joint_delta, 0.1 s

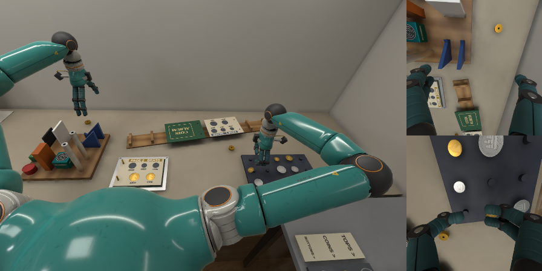R joints 94 116 -69 114 -73 81 27, 400 -456 52, -2 1 -100, -100 8 2, 32, tips 0 -25 130, 12 24 130, -12 24 130. L joints 138 65 -93 68 -68 99 31, 608 261 189, 0 0 -100, 100 0 0, 126, tips 0 83 140, 12 -82 142, -12 -82 142. Torso joints 354. Base. Camera -91 -154 651, 72 -9 -68, -6 -100 6

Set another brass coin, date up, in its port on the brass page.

R477508488410507495399501t500500500i500500500m500500500 L500500500499500500500499t500500500i500500500m500500500 B500500500
